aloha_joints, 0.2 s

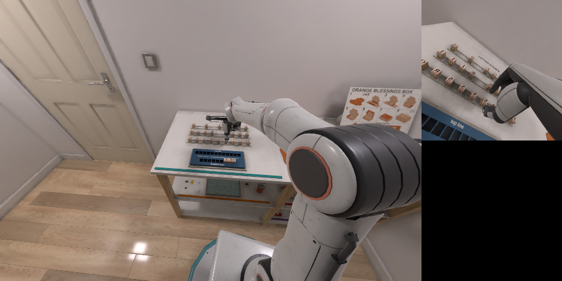R joints -25 12 106 -28 32 21, 636 252 73, 0 -1 -100, 98 18 0, 23, tips 21 35 177, 22 99 178, 9 62 105, -14 57 94, -30 56 84. Torso joints 363. Base. Camera 20 179 633, 69 19 -70, 27 -96 0
[-0.435, 0.209, 1.845, -0.485, 0.560, 0.360, 0.17, 0.021, 0.035, 0.177, 0.022, 0.099, 0.178, 0.009, 0.062, 0.105, -0.014, 0.057, 0.094, -0.030, 0.056, 0.084, 0.363, 0.000, 0.000, 0.000]

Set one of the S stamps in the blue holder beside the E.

[-0.436, 0.205, 1.851, -0.492, 0.552, 0.372, 0.17, 0.021, 0.036, 0.177, 0.022, 0.098, 0.178, 0.009, 0.062, 0.105, -0.014, 0.057, 0.094, -0.030, 0.055, 0.085, 0.363, 0.000, 0.000, 0.000]
